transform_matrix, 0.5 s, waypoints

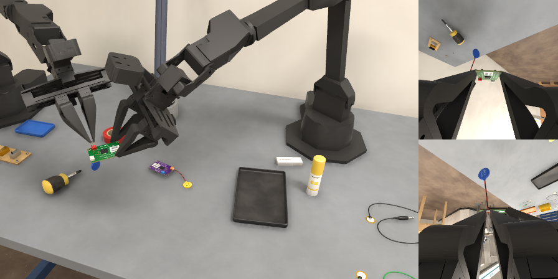R 422 -3 1047, 49 52 -69, -68 73 6, 5. L 426 48 1037, 29 -66 -69, 82 54 -17, 34. Camera 906 278 1392, -82 -12 -56, -15 99 1
right matrix: -0.539 -0.682 0.494 0.422 -0.443 0.729 0.522 -0.003 -0.717 0.063 -0.695 1.047; gripper: 0.005
left matrix: -0.488 0.824 0.287 0.426 0.520 0.538 -0.663 0.048 -0.701 -0.174 -0.692 1.037; gripper: 0.034

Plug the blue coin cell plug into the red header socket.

right matrix: -0.529 -0.678 0.510 0.427 -0.433 0.733 0.525 -0.001 -0.730 0.057 -0.681 1.046; gripper: 0.000
left matrix: -0.488 0.825 0.287 0.427 0.521 0.538 -0.663 0.048 -0.701 -0.174 -0.692 1.037; gripper: 0.024
